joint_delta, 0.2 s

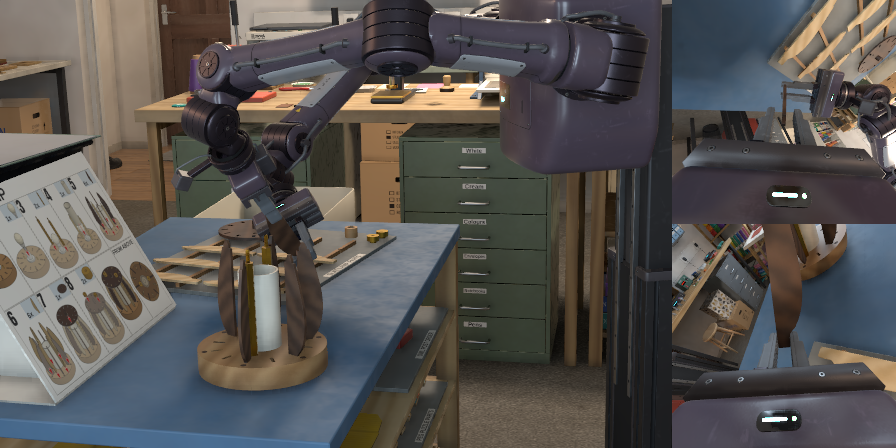R joints 87 52 -120 91 -18 49 -104, 470 -101 80, -16 87 -47, 89 -8 -45, 17. L joints 102 8 -115 57 -64 62 -29, 527 -31 181, -43 -49 -76, 16 -87 47, 26. Torso joints 773. Base. Camera 668 1697 574, -14 -96 -24, -99 15 -4

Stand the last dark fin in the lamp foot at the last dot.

R500500500500500500500483 L471511532528513451519500
